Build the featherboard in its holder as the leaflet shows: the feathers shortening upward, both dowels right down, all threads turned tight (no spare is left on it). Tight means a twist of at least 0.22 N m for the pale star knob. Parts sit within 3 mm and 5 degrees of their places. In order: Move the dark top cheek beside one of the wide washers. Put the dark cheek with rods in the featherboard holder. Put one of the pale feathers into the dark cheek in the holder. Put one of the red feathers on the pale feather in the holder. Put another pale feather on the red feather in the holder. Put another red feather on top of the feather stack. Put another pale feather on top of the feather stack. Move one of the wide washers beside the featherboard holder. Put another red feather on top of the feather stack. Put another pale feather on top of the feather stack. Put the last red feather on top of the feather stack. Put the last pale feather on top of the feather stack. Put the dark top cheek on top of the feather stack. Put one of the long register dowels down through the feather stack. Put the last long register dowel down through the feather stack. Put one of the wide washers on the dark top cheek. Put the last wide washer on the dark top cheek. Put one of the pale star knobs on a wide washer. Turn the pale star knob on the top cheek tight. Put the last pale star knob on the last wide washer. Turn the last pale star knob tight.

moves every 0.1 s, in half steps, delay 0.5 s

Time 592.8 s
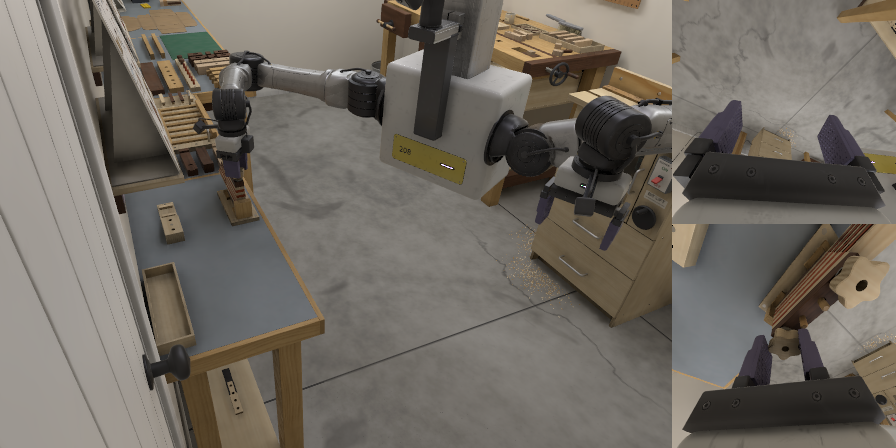C536 R440665528500600500536500593035e439627610 L598623411500600500425500566094e675587436

R499500502500624500500
R501500503500624500500
R501500503499622502500
R501500503499622502500e502496501
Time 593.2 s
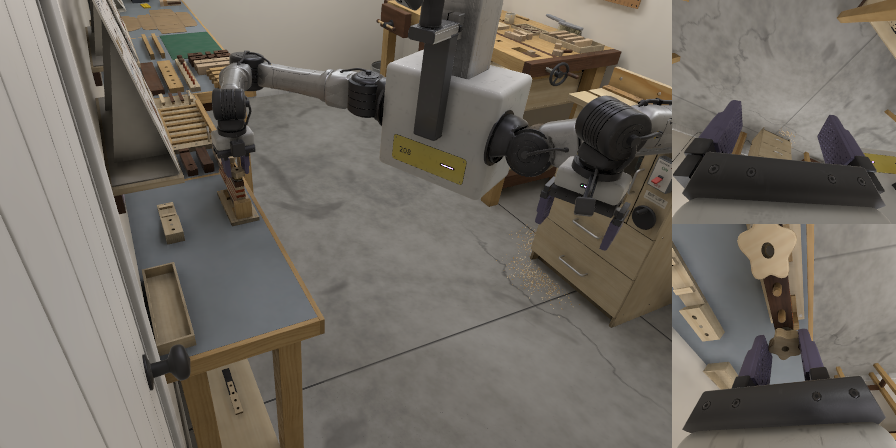C536 R440665529500600500595500532035e440627610 L598623411500600500425500566094e675587436

R500500500500624500500
R500500500500624500500
R502500501500624500500
R502500501500622500500
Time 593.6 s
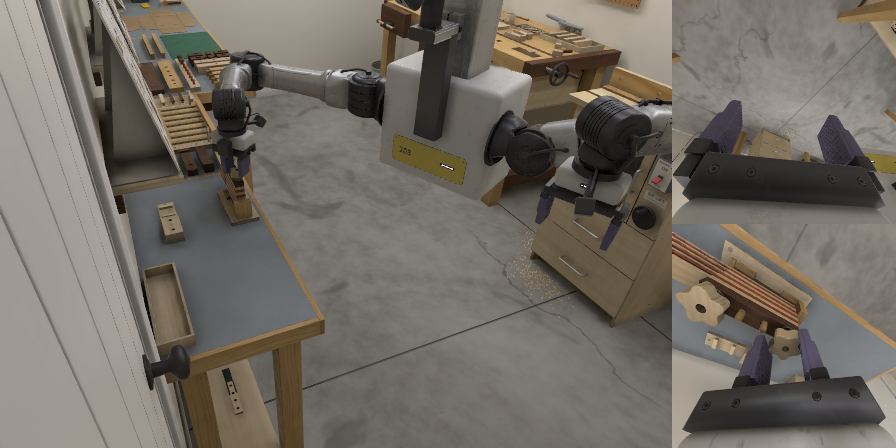C536 R440665529500600500586500449035e440627610 L598623411500600500425500566094e675587436

R502500501500622500500e500494500 Le499500502
R503500499500622500500
R503500499500624500500
R501500498500616500500
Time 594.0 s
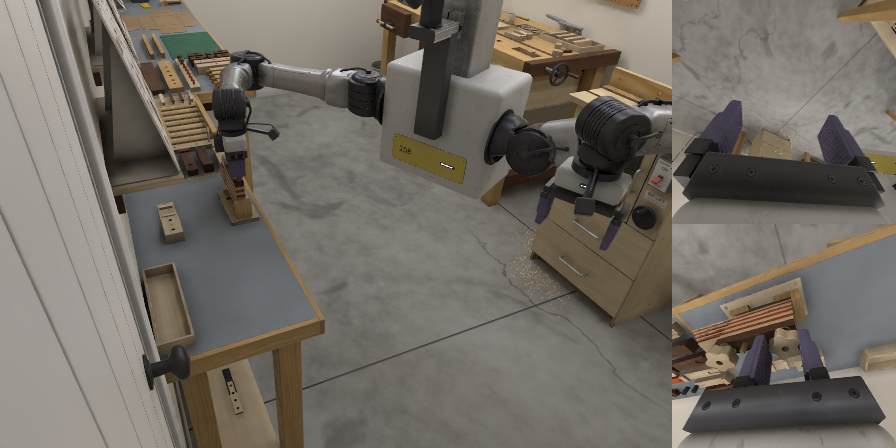C536 R440665529500600500516500401035e440627610 L598623411500600500425500566094e675587436

R500500500501576498500
R500500500
hold
R500500500500500500500
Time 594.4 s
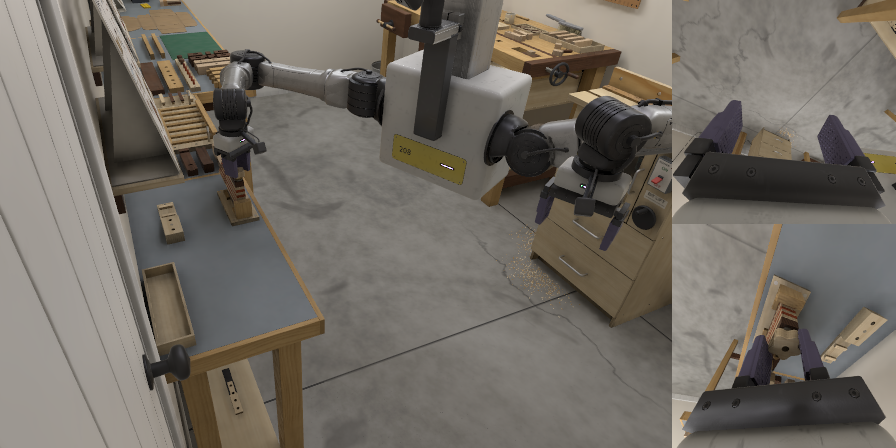C536 R440665529500600500444500417035e440626611 L598623411500600500425500566094e675587436

hold
R500500500500500500511
hold
hold
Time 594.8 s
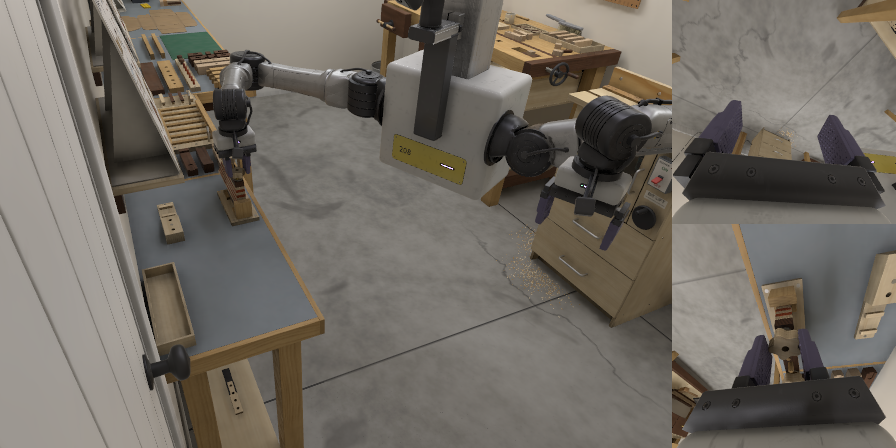C536 R441665529500600500409500459035e440627610 L598623411500600500425500566094e675587436

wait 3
R500500500500492500500
R498500499500452500500
R496500499500408500500
R498500499500382500500e501496498
R500500500500378500500
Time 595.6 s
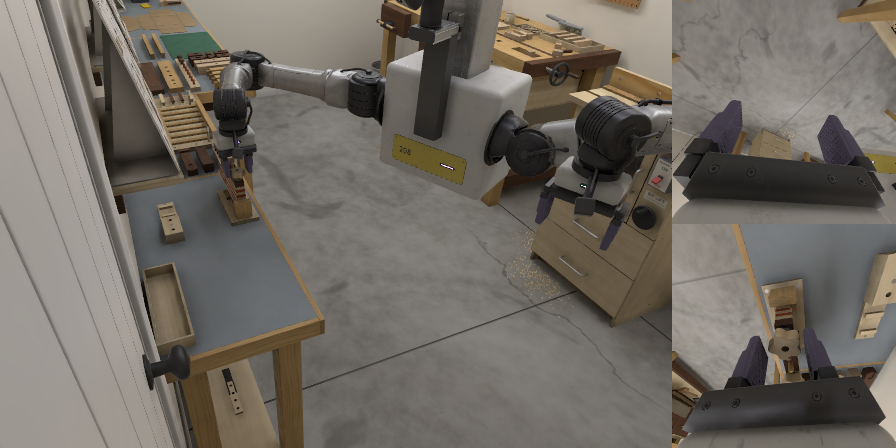C536 R441665529500600500409500459046e440627610 L598623411500600500425500566094e675587436

R500500500500376500500
R500500500500376500500
R500498500500378500500
R500500500500378500500
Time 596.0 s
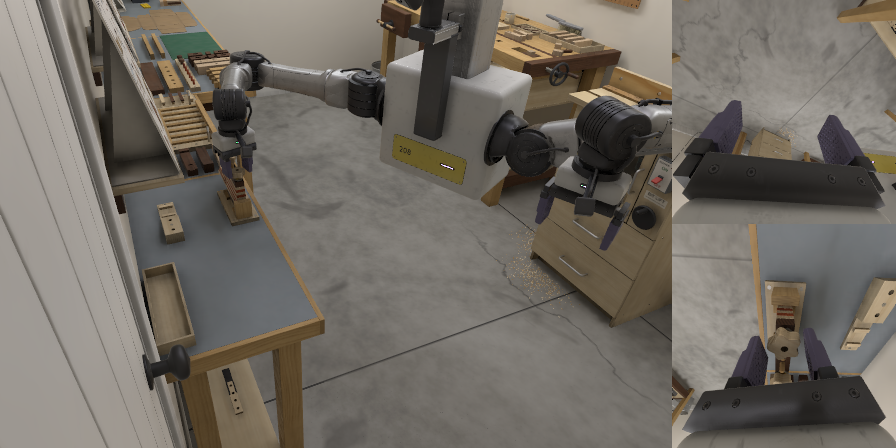C536 R440665529500600500426500433046e440627610 L598623411500600500425500566094e675587436

R500500500500378500500e501496503 Le499500502
R500500500500376500500
R500498500500376500500
R500500500500376500500
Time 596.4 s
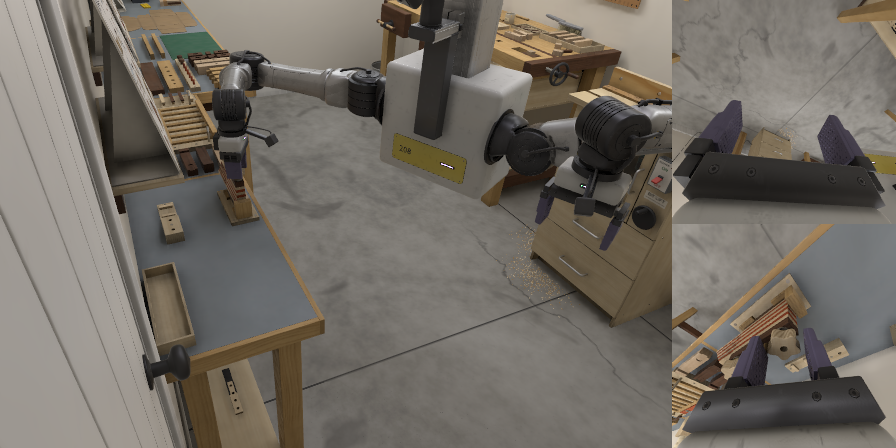C536 R440665529500600501493501400046e440627610 L598623411500600500425500566094e675587436

R500500500498378499500
R500500500498378499500
R500500500500378500500e500496500 Le500502500
R500500500500376500500
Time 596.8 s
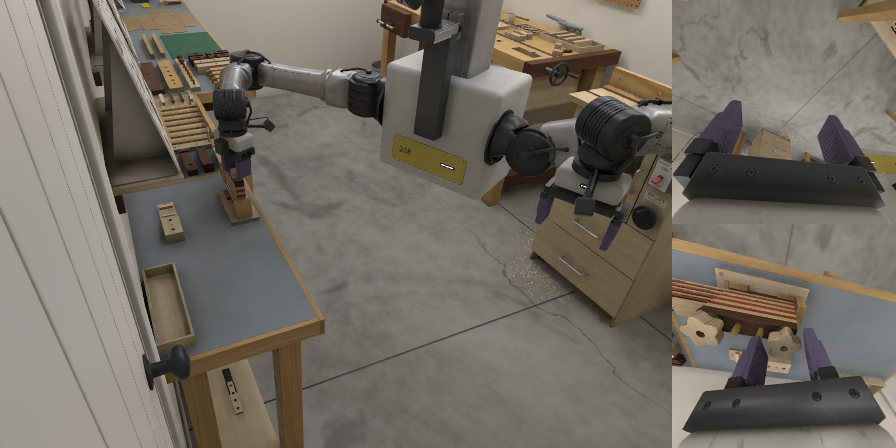C536 R440665529500600500579500438046e440626610 L598623411500600500425500566094e675587436

R500500500500376500500
R500502500500376500500
R500500500500378500500
R500500500500378500500
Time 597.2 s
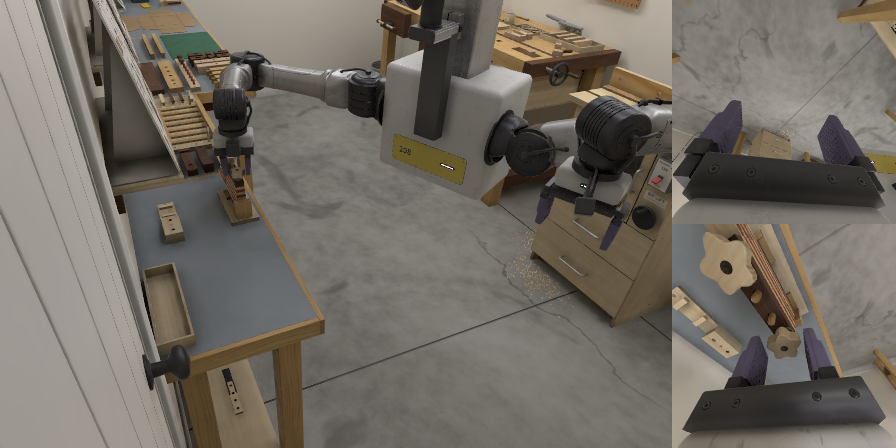C536 R440665529500600500598500520046e440627610 L598623411500600500425500566094e675587436

R500500500500378500500e502496501
R500500500500378500500
R500500500500376500500
R500500500500376500500
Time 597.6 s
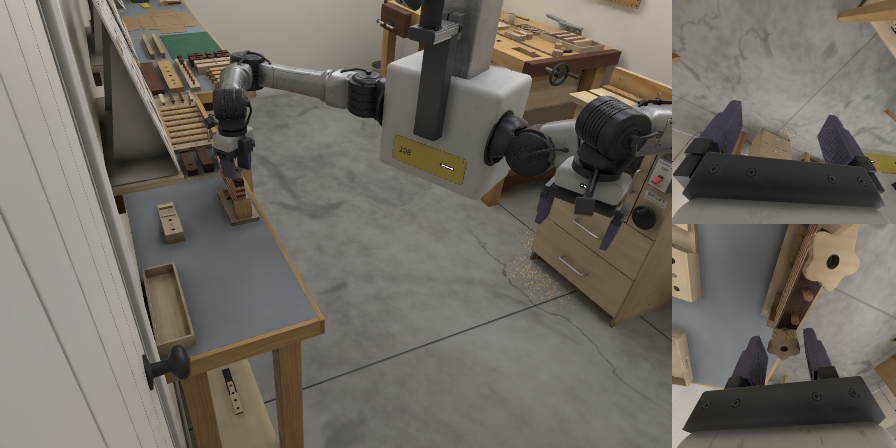C536 R440665529500600500547500588046e440627610 L598623411500600500425500566094e675587436

R498500499500376500500
R497500501500386500500
R497500501500426500500
R499500502500470500500
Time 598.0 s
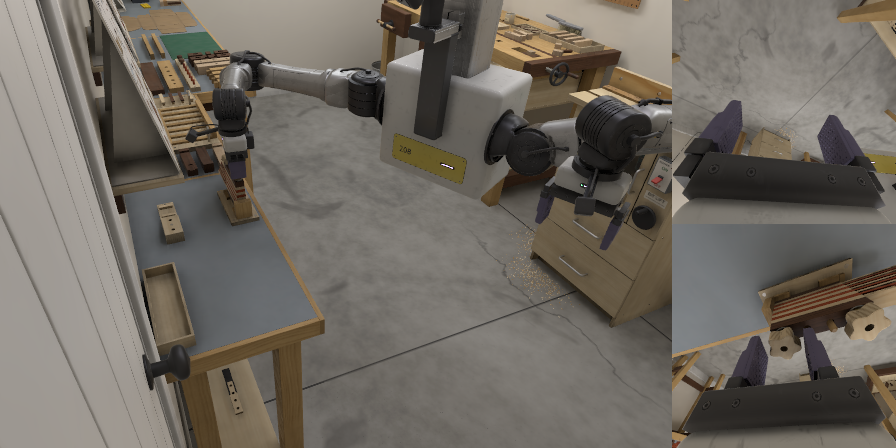C536 R440665529500600500464500593046e440627610 L598623411500600500425500566094e675586436

R500500500
hold
R500500500500500500460
R500500500500500500460
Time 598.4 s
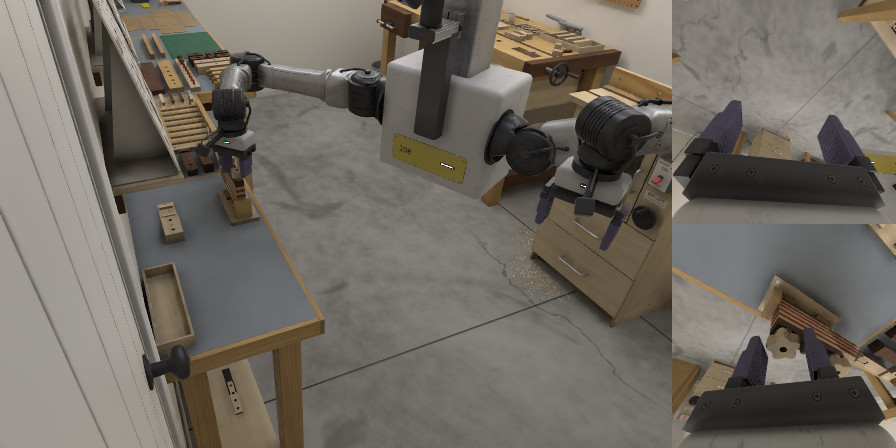C536 R440665529501600500406501534046e440628610 L598623411500600500425500566094e675587436

R500500500500500500460
hold
hold
R500500500500500500460
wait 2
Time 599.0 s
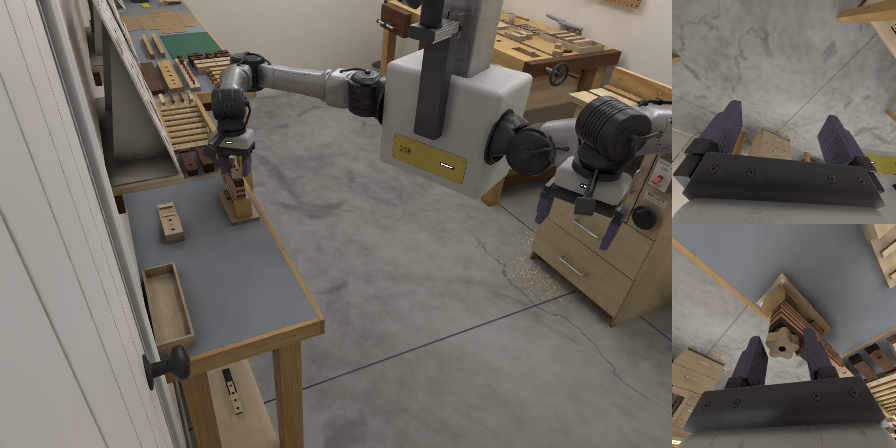C536 R440665529501600500402501520046e440628610 L598623411500600500425500566094e675587436

R500500500500508500500
R500500500500548500500e501492503 Le499500502
R500502500500594500500
R500502500500618500500
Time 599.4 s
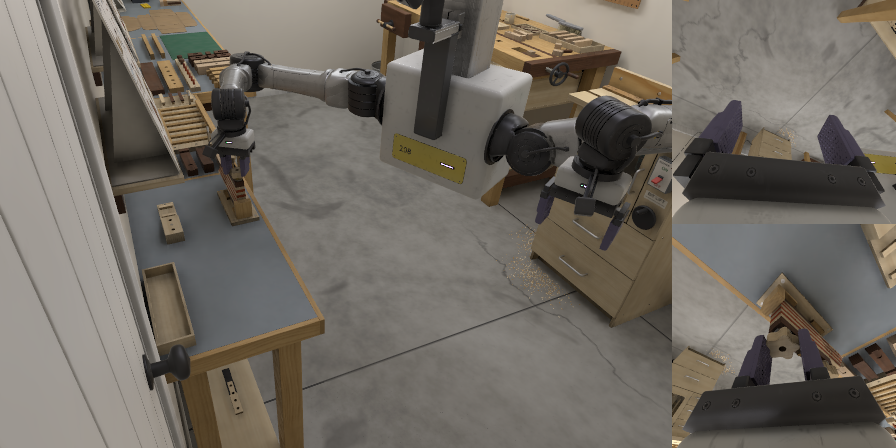C536 R440665529501600500402501520035e440628610 L598623411500600500425500566094e675587436

R502502501500622500500
R502502501500622500500
R502502501500624500500
R502502501500624500500
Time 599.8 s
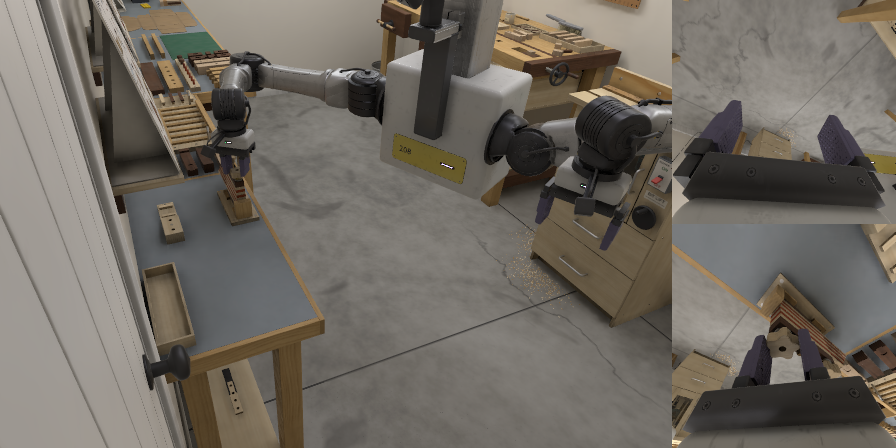C536 R440665529501600500405501532035e440627610 L598623411500600500425500566094e675587436

R502502501500624500500e500494500 Le500502500
R500502500500622500500
R501502498500624500500
R501502498500624500500
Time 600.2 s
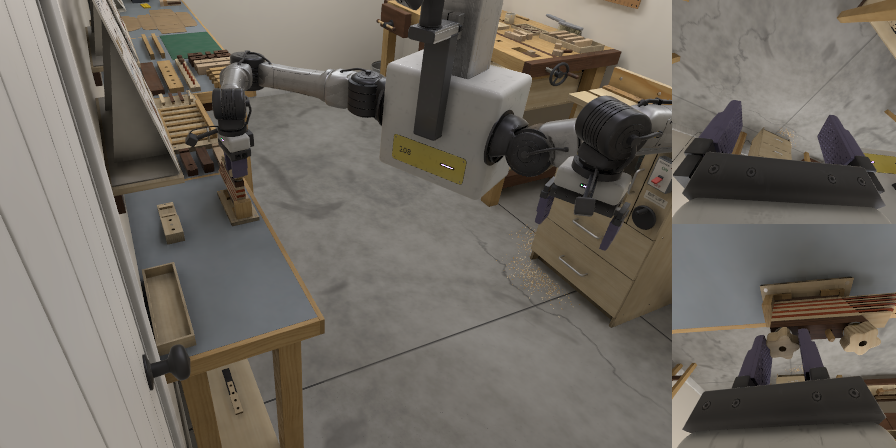C536 R440665529500600500462500592035e440627611 L598623411500600500425500566094e675587436

R501502498500622500500
R501502498500624500500
R501502498500624500500
R501502498500624500500e501496498
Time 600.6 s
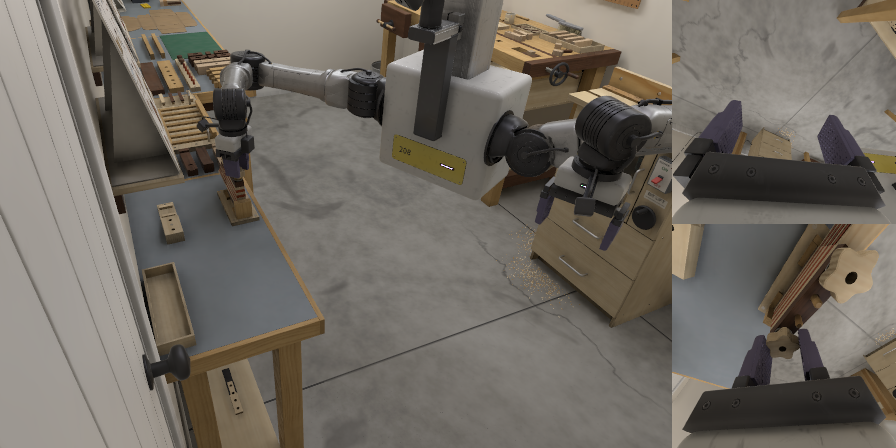C536 R440665529500600500546500589035e440627611 L598623411500600500425500566094e675587436

R501502498500622500500
R500502500500622500500
R498502499500622500500
R498502499500624500500
